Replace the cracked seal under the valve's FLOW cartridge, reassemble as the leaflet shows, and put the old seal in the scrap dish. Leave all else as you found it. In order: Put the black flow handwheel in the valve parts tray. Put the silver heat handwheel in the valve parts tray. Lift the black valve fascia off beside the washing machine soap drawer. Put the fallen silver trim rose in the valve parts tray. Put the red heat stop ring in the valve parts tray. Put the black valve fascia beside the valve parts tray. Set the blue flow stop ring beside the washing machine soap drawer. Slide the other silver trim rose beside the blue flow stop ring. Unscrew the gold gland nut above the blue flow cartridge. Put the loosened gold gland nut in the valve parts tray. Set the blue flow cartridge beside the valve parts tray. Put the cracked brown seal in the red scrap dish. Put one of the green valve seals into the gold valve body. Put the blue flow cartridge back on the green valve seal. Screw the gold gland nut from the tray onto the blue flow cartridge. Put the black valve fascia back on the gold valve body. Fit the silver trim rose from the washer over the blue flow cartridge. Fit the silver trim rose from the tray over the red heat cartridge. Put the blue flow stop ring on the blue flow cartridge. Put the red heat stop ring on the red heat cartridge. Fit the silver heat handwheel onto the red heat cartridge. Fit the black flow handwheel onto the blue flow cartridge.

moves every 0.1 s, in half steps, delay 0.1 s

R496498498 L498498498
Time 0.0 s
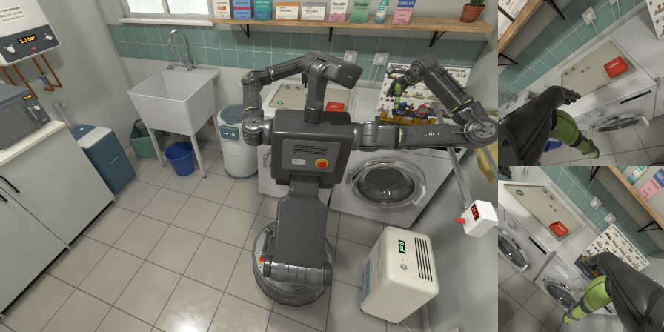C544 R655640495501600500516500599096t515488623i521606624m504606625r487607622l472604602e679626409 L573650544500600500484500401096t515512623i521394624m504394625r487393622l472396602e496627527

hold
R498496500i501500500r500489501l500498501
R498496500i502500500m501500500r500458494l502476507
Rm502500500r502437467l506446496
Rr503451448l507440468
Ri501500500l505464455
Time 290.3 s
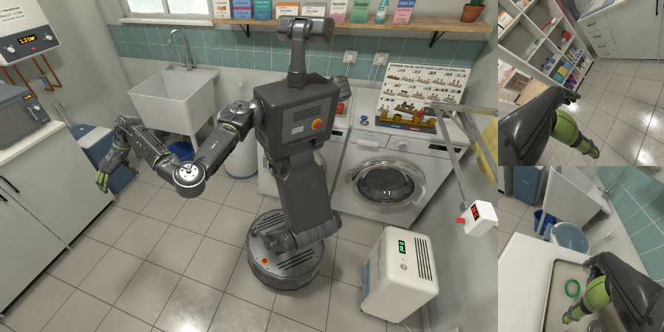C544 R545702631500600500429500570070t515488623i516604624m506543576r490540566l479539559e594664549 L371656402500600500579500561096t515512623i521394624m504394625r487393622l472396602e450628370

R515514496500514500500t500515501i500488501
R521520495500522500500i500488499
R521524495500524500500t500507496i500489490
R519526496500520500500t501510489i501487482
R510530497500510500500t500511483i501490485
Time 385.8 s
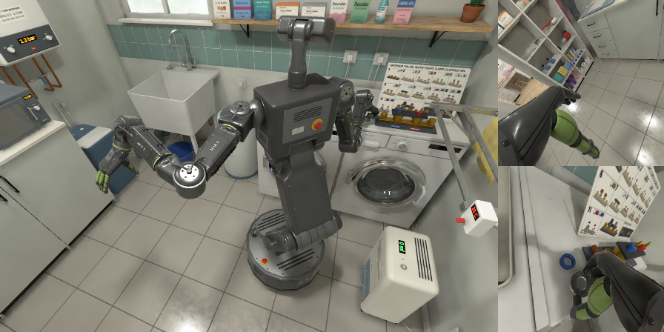C544 R667707561500600500590500544030t515516610i516577610m506544565r489542557l478541552e616693487 L372656401500600500579500561096t515512623i521394624m504394625r487393622l472396602e450628370

R502446502
R506436503500498502500
R514424502500496500500e543476528
R532420500500490500500e555466525
R553426497498482500500
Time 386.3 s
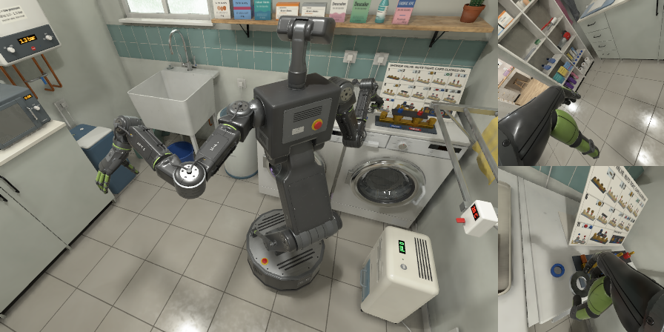C544 R668690561500600501589500545030t515516610i516577610m506544565r489542557l478541552e623689493 L372656401500600500579500561096t515512623i521394624m504394625r487393622l472396602e450628370

R573446495498476502500
R589464495500472500500
R597480494500470500500
R597490494500470500500
R597500494500470498500
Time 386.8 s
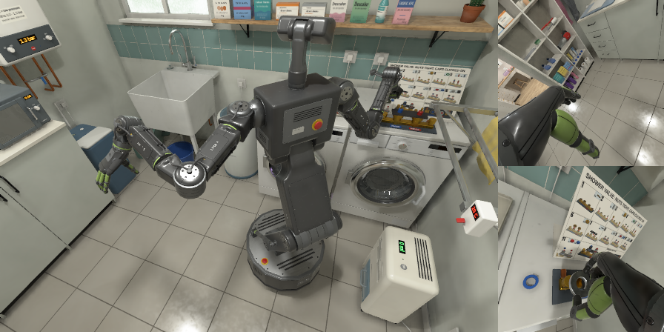C544 R688677559499600499576501564030t515516610i516577610m506544565r489542557l478541552e638678497 L372656401500600500579500561096t515512623i521394624m504394625r487393622l472396602e450628370

R592508493500472498500
R565516496502480498500t501504497i501497497
R475496503500508500500t502505497i501493498m500499510r501498509l501498507
Rt502507498
Rt501502499i501496500
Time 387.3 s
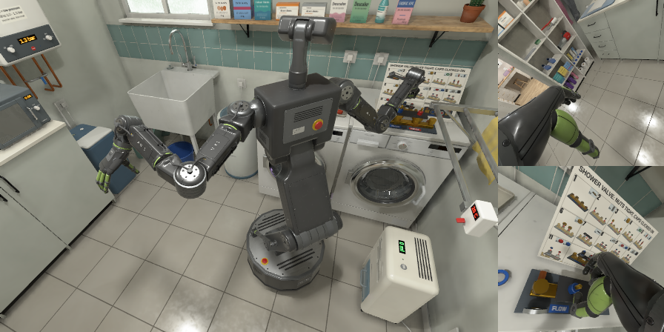C544 R704677558499600500565501576021t516521607i517572607m506544567r490541560l478540554e644672497 L372655401500600500579500561096t515512623i521394624m504394625r487393622l472396602e450628370

Ri500497501
R500502502t500501500
Rt500503500i500499500
Rt500501500i500499499
Rt500502499i500496498m500500498r500501498l500500499
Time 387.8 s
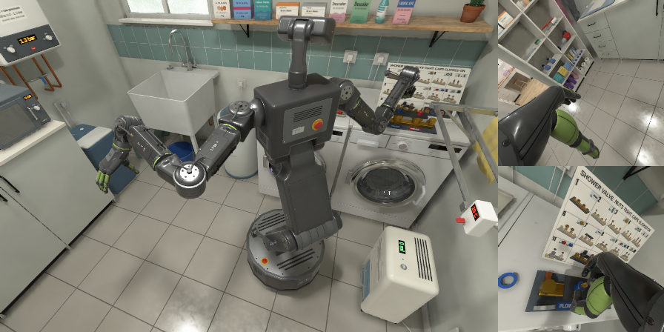C544 R701677558499600499567501574015t517525606i517567608m506543574r490540566l479539559e643673497 L372656401500600500579500561096t515512623i521394624m504394625r487393622l472396602e450628370

Rt500499500i500499500m500501500r499500500l500499500
Rt501501500i500501500m500500501
Rt500501501i500502501m500500501r500500501l500500501
Rt500500502i500503504m500500502
Rt501492511i499512513m499502515
Rt502478517i502526517m498519539
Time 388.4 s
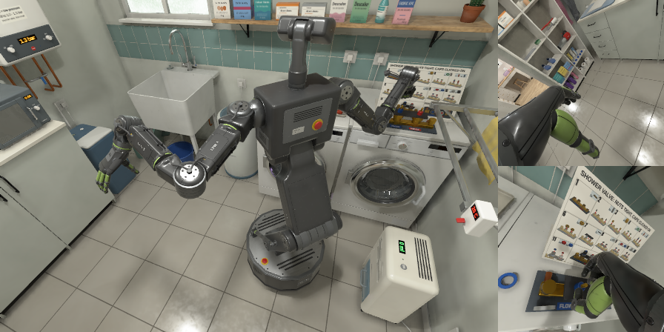C544 R701676558499600499567501574014t517526608i517568611m506543576r490540566l479539560e643673497 L372656401500600500579500561096t515512623i521394624m504394625r487393622l472396602e450628370

Rt499469514i503533511m499543546
Rt497472505i505524502m501552531
Rt498483499i505510498m502537510
Rt498493499i504503500
Ri502504499m500512500
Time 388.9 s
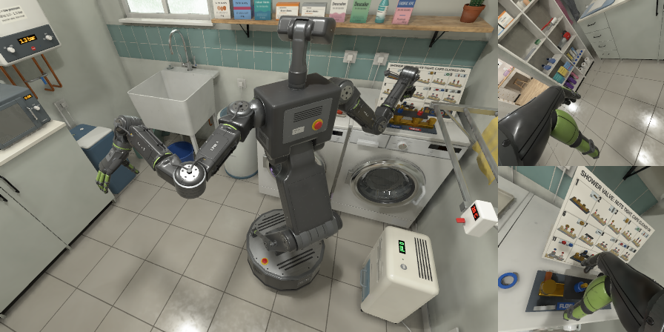C544 R701677558499600499567501574092t516491624i522602625m506595626r490540566l479539560e643673497 L372656401500600500579500561096t515512623i521394624m504394625r487393622l472396602e450628370

Rt499499500m500508500
R498500500500498498500t500511501i500491501m500491500
R490500497502492498500i500488501m500489499
R485498494504486499500t500513501i500487500m500489500
R481498492504480497500i500489500m500488500
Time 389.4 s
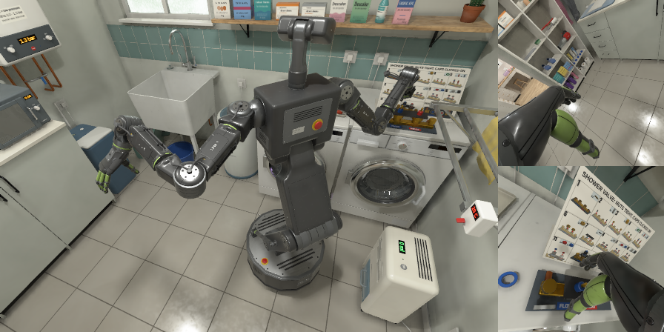C544 R700677558500600500565500576085t515495624i524596626m506595625r490540566l479539560e643674496 L372656401500600500579500561096t515512623i521394624m504394625r487393622l472396602e450628370

R477500491504478497500i500488500m500488500
R475500491506478497500i500488500m500488500
R475500491506478497500t500502498i500489500m500488500
R477502491504478497500t500508499i500488500m500488500
R477502489504478497500t500510500i500488500m500488500
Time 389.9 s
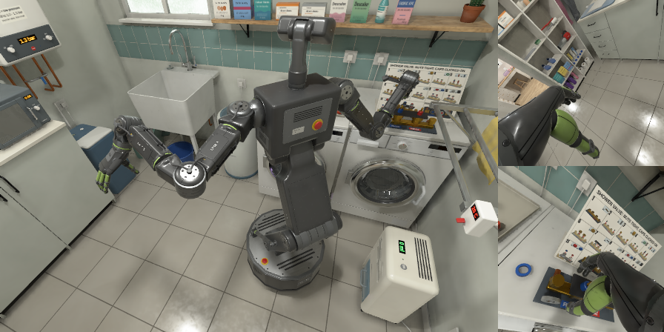C544 R695677555503600506548494587058t515504625i524578626m506578625r490540566l479539560e640678492 L372656401500600500579500561096t515512623i521394624m504394625r487393622l472396602e450628370

R477502489506478499500t500512500i500489500m500489500
R477506491506480499500t500512500i500494500m500495500
R485524494504484499500t500511500i500497500m500497500
R490542499t500512500
R496548501500496500500t500503499i500497499m500497499
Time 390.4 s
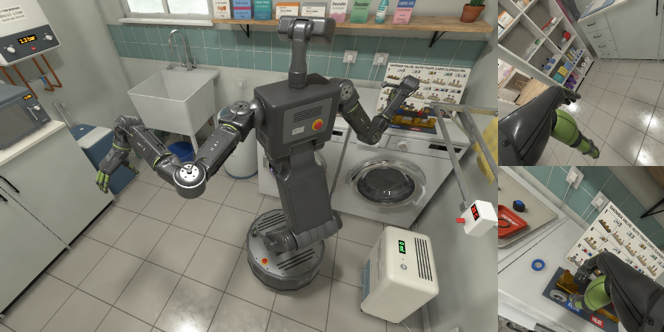C544 R689680552504599511531488594027t515522625i524564626m506564625r490540566l479539560e636681487 L372656401500600500579500561096t515512623i521394624m504394625r487393622l472396602e450628370

R498544502t501511497i499493498m500494497r500500498l500500498
R500540502t500504499i500498499m500498499r500500499l500500499
R500534502t501513497i499496499m500496499r500500498l500500498
R498520502t502519494i499492497m500492497r500500497l501500497
Rt500499501i500502501m500501501r500500501l501500501
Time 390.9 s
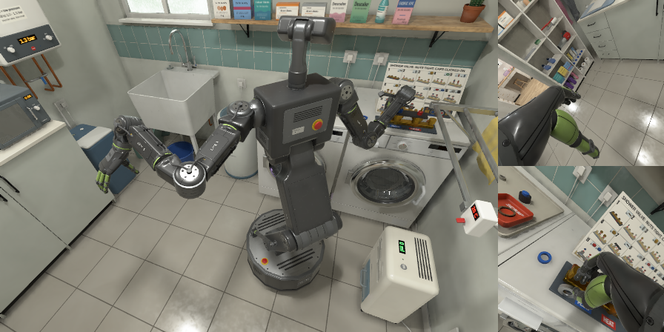C544 R689691552504599511529488595010t516534623i523559624m506559624r490540565l478539558e631685485 L372656401500600500579500561096t515512623i521394624m504394625r487393622l472396602e450628370

R500500502t499490504i501507502m500507503l500500502
Rm500508503l500500502
Rl500500501
hold
hold
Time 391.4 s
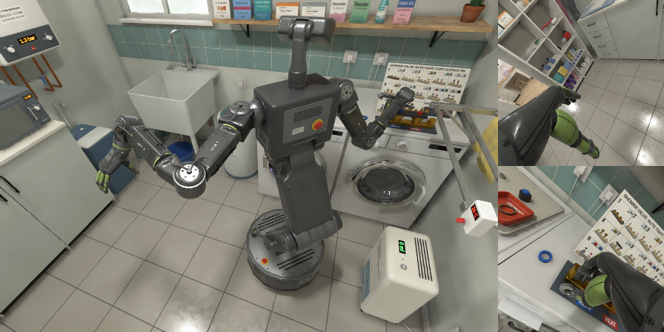C544 R689692552504599511529488595016t515531624i524562625m506563625r490540566l479539559e630685485 L372656401500600500579500561096t515512623i521394624m504394625r487393622l472396602e450628370

R502502500
R502506498
R500512500
R500516502
R500516502
R500512502
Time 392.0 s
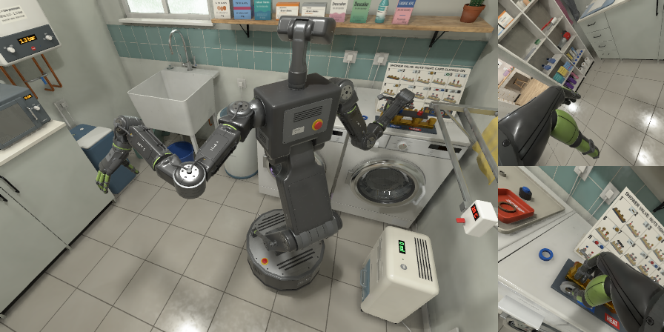C544 R689695552504599511529488595016t515531625i524562625m506563625r490540566l479539560e629686484 L372656401500600500579500561096t515512623i521394624m504394625r487393622l472396602e450628370

R500508502
hold
hold
hold
R500504502t500506500i500496500m500495500
hold
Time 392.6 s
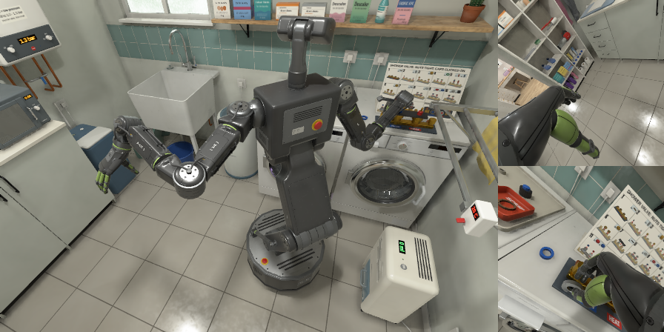C544 R689696552504599512529488595016t515531625i524562625m506563625r490540566l479539560e629687484 L372656401500600500579500561096t515512623i521394624m504394625r487393622l472396602e450628370

Rt500506500i500495500m500495500
R500500502t500505500i500495500m500495500
Rt499500500i500495500m500495500
Rt500504498i500499499m500498499
Rt501512495i499497498m500497497r500500498l500500498
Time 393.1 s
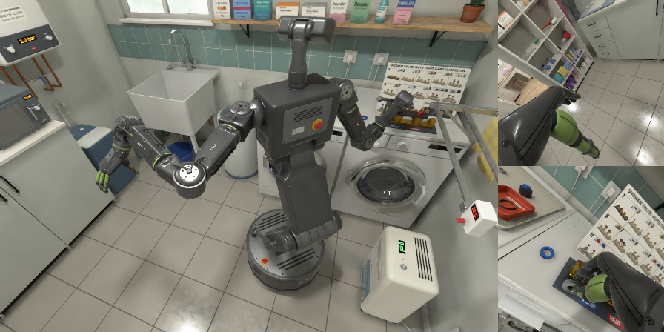C544 R689697552504599511529488595005t515536625i524556626m506556626r490540566l479539560e629687484 L372656401500600500579500561096t515512623i521394624m504394625r487393622l472396602e450628370

Rt502519493i498495497m500495496r500500497l501500497
R500496502t502518493i498493497m499493496
R500480502t501516494i498492497r500500497l501501497
R500462502r500500497
R500454502r500500497l500500498
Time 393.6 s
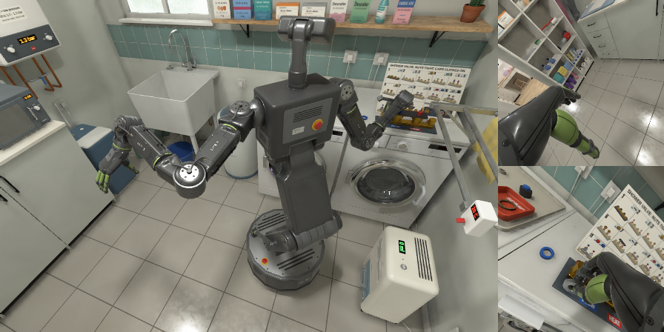C544 R689695552504599511529488595003t515539624i523557625m506557625r490540562l479539556e629686484 L372656401500600500579500561096t515512623i521394624m504394625r487393622l472396602e450628370

R500454502504500499500r500500497l500500498
R500464500513500496500
R498478498521500495500r500501497l500501498
R498484498527500493500e466522502
R498482498529500492500
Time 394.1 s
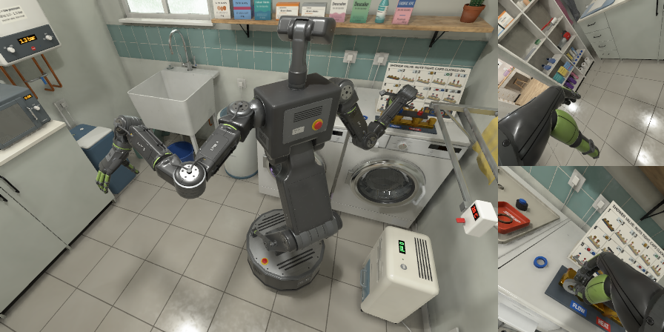C544 R689685552507597523528476593003t515539624i523557625m506557625r491541558l479540552e628687485 L372656401500600500579500561096t515512623i521394624m504394625r487393622l472396602e450628370

R498484498528500489500r499501499l500501499
R498484500528500489500
R498484500529500492500
R498486498529502492500r500502499
R498490500528504489500
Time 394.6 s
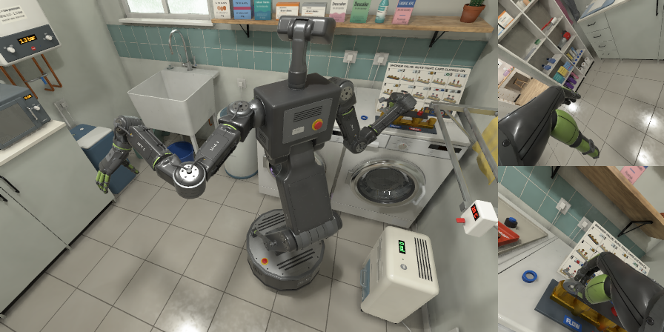C544 R689680551515587546525452584003t515539624i523557625m506557625r490542556l478541551e620691485 L372656401500600500579500561096t515512623i521394624m504394625r487393622l472396602e450628370

R500494502526508487500
R500496502524510487500
R500498500524512487500
R502498500524512487500e453512524
R502498502524512487500
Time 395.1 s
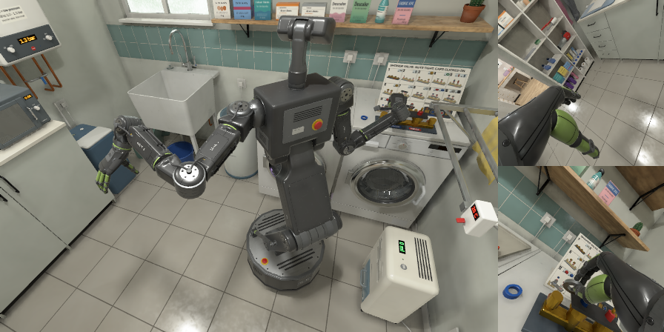C544 R690678551530569566524428565003t515539624i523557625m506557625r490543556l478541551e605696490 L372656401500600500579500561096t515512623i521394624m504394625r487393622l472396602e450628370

R501500504524512487500
R502500502524512487500
R502498502526510487500
R502498502526510487500
R501500504524512487500
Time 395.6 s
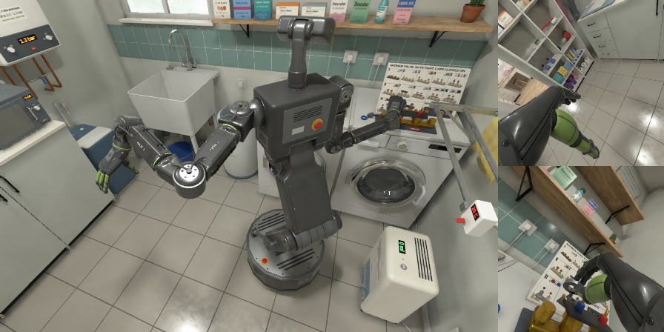C544 R691677551544550575521413545003t515539624i523557625m506557625r490543556l478541551e597698495 L372656401500600500579500561096t515512623i521394624m504394625r487393622l472396602e450628370

R503500504524512487500
R503498504524512487500
R503498504524510487500
R507500505524510487500
R511502505524508487500
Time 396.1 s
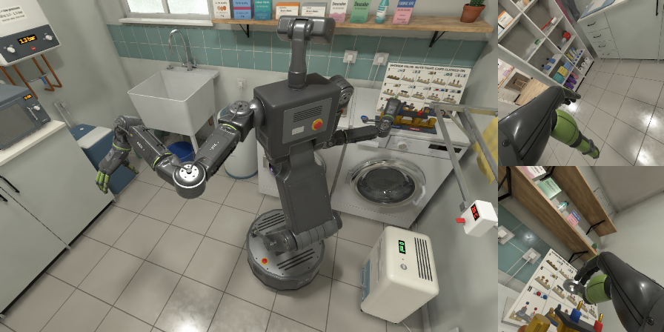C544 R692676551557525578513403522003t515539624i523557625m506557625r490543556l478541551e590696504 L372656401500600500579500561096t515512623i521394624m504394625r487393622l472396602e450628370

R524506505522506487500
R534506504518504486500
R538506505514500488500
R536506503511500489500
R532506502511500489500
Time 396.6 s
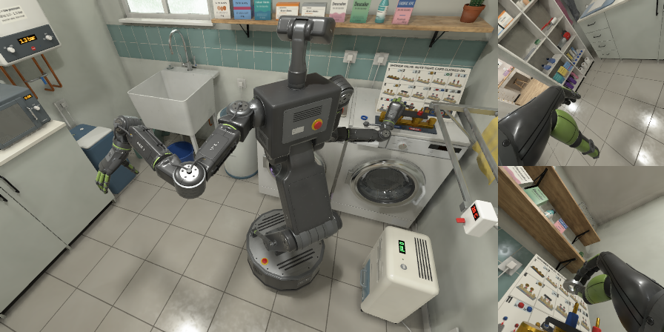C544 R699676552563503578501400502003t515539624i523557625m506557625r490543556l478541551e597693512 L372656401500600500579500561096t515512623i521394624m504394625r487393622l472396602e450628370

R526506503511500491500
R516502504
R506502503
hold
hold
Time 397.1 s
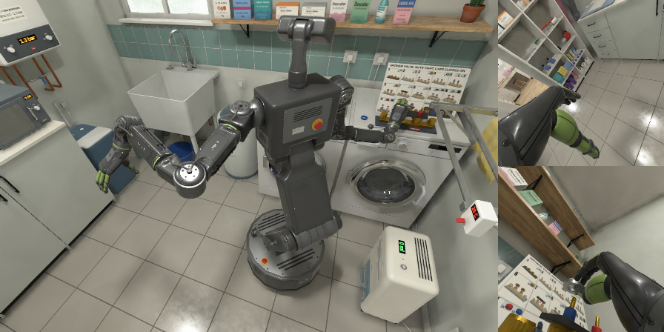C544 R705677552563493578495400495003t515539624i523557625m506557625r490543556l478541551e606691513 L372656401500600500579500561096t515512623i521394624m504394625r487393622l472396602e450628370

hold
R501504494500500496500
R501510488503500492500t501515495
R503516488503500492500
R501518494
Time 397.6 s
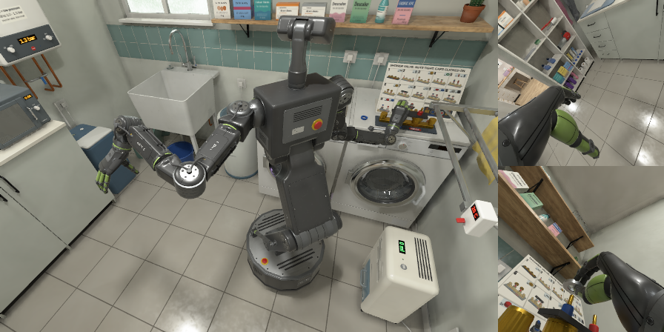C544 R705678550562490578492401494003t515539624i523557625m506557625r490543556l478541551e607691512 L372656401500600500579500561096t515512623i521394624m504394625r487393622l472396602e450628370

R500520498
R500518502
R500510502
R500504502
hold
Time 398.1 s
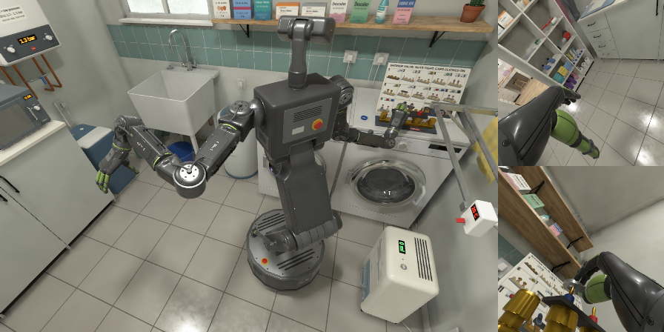C544 R705683549562489578491401493003t515539624i523557625m506557625r490543556l478541551e609691510 L372656401500600500579500561096t515512623i521394624m504394625r487393622l472396602e450628370

hold
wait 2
R500502504500500498500
R500506504
R500508502
R500508502
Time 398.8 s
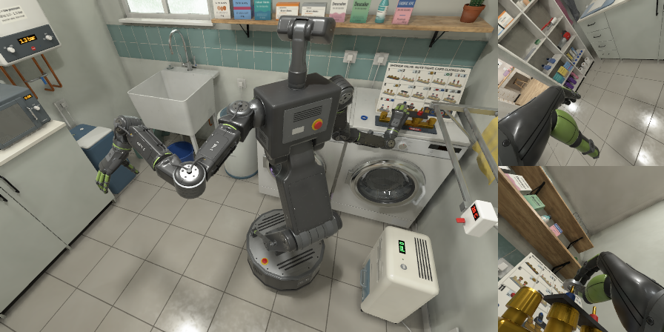C544 R705684549562488578490401493003t515539624i523557625m506557625r490543556l478541551e610690510 L372656401500600500579500561096t515512623i521394624m504394625r487393622l472396602e450628370

R500508502
R500508502
R500510502
R500510500
R500508500
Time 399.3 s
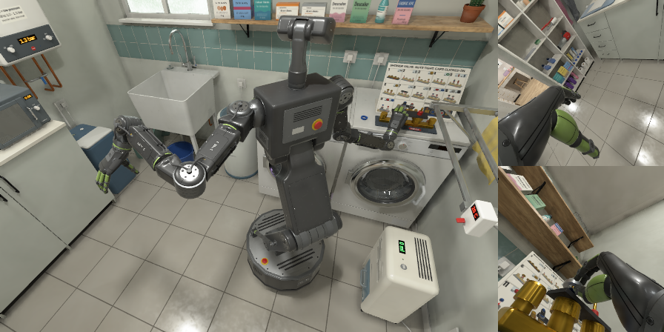C544 R705686550562488578490401493003t515539624i523557625m506557625r490543556l478541551e611690510 L372656401500600500579500561096t515512623i521394624m504394625r487393622l472396602e450628370

R500506502
hold
hold
R500498504t500511496i500493498m500494498
Rt500504499i500498499m500498499
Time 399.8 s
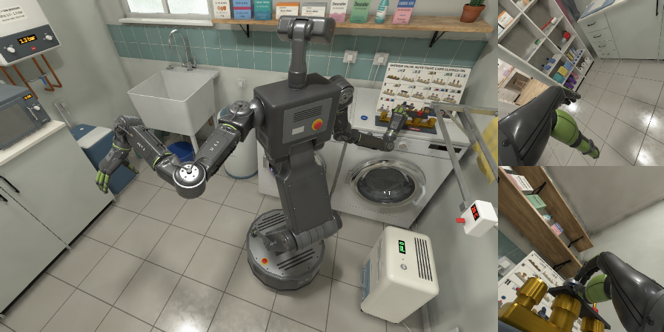C544 R705687549562488578490401493003t515539624i523557625m506557625r490543556l478541551e612690509 L372656401500600500579500561096t515512623i521394624m504394625r487393622l472396602e450628370

R500496502t500499500i500501500m500501500
Rt500497500i500504500m500503500
R498496500i499503500
R496498498
R493500493t500498500i500499500
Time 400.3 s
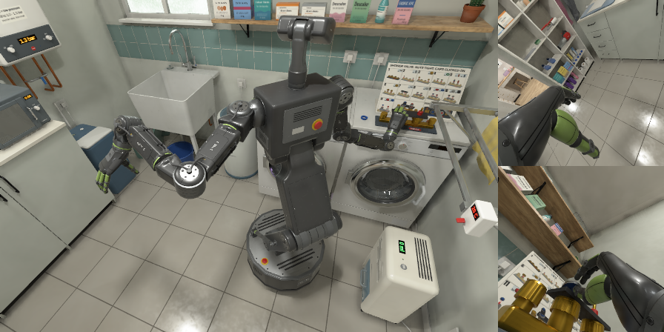C544 R705686549562489578490401493009t515536624i523561625m506560625r490543556l478541551e611690509 L372656401500600500579500561096t515512623i521394624m504394625r487393622l472396602e450628370

R489500489t500498500i501499500r500499502l500499504
R484498482t500498500i501500500r500498506l500499503
R481494477r500499504l500498506
R479490477m500501500r500498506l501499504
R480486479r500499505l501499504
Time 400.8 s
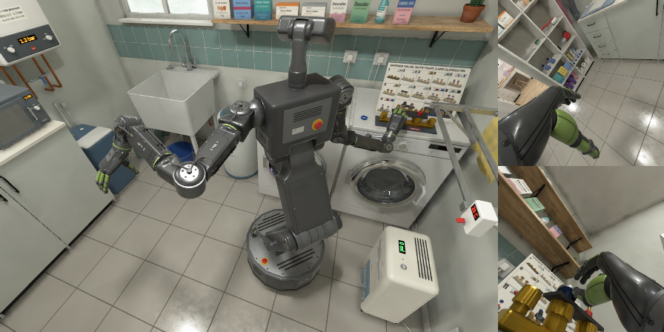C544 R701686544562489578490401493012t515533624i524560625m506560625r490542561l478539556e607692508 L372656401500600500579500561096t515512623i521394624m504394625r487393622l472396602e450628370

R489490489r500499503
Rr500500502
hold
hold
R502486512
R507472523
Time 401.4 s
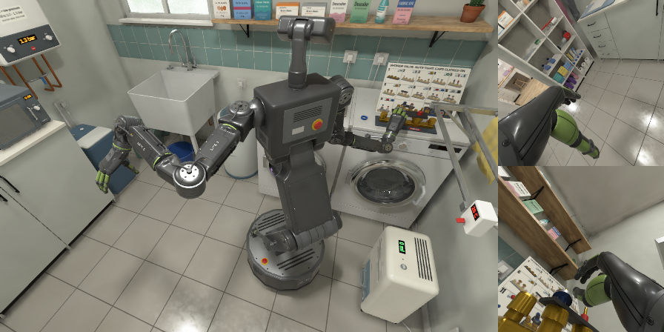C544 R699684542562489578490401493012t515533624i524560625m506561625r490540566l479539559e603693508 L372656401500600500579500561096t515512623i521394624m504394625r487393622l472396602e450628370

R514472530
R518478533
R518490531
R515502524
R508504513
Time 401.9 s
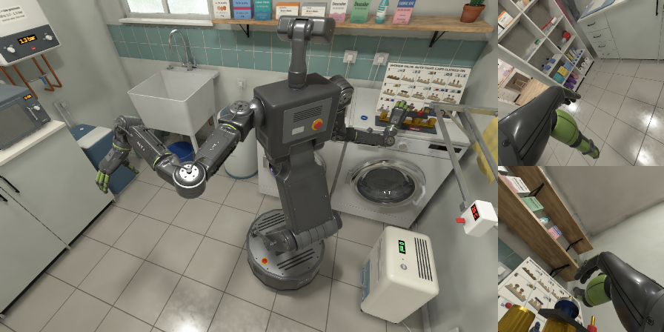C544 R703679549562488578490401493012t515533624i524560625m506561625r490540566l479539559e606691512 L372656401500600500579500561096t515512623i521394624m504394625r487393622l472396602e450628370

hold
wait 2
R500504502
R500508502
R502508502
R502506502
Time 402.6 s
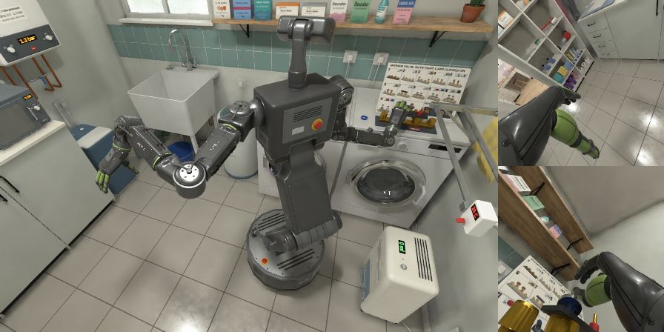C544 R704680550562488578490401493012t515534624i524560625m506561625r490540566l479539559e607691512 L372656401500600500579500561096t515512623i521394624m504394625r487393622l472396602e450628370

R500508502t500498500
R500508502t500497501
Rt500496501
Rt500499500
hold
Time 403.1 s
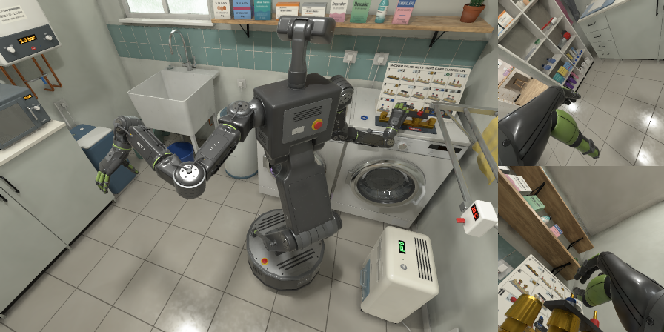C544 R704682550562489578490401493013t515532624i524560625m506561625r490540566l479539559e608691512 L372656401500600500579500561096t515512623i521394624m504394625r487393622l472396602e450628370

hold
R495478495t500494500i500507500m500506500
R485460492496500501500t500482500i500519500m500518500
R469464504487498510500t500478500i500522500m500522500
R455474519477496519500
R448480528473496523500t500492500
